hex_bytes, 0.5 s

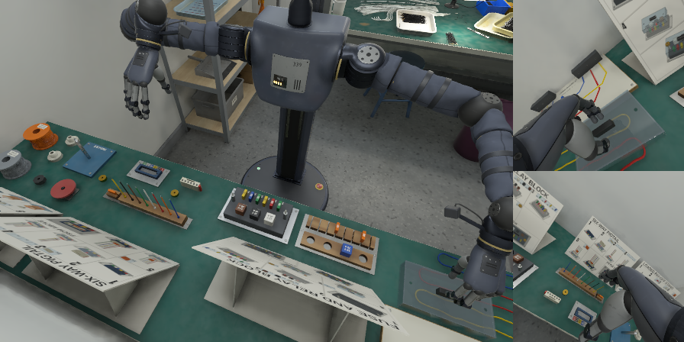R -286 470 615, 0 100 0, -37 0 -93, 96, tips 15 -12 123, 21 106 124, 4 106 125, -13 107 122, -28 104 102. L 477 710 190, 0 100 0, 38 0 93, 36, tips 14 -22 124, 23 -72 125, 6 -72 125, -10 -40 66, -21 -39 60. Base. Camera 796, -1 79 62, 100 2 0

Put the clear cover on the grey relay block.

8008008008008008000008008008008008008008008008008008008008008008007AA77A80F800800800A11800800800800800800800800800800800800800800800800800800
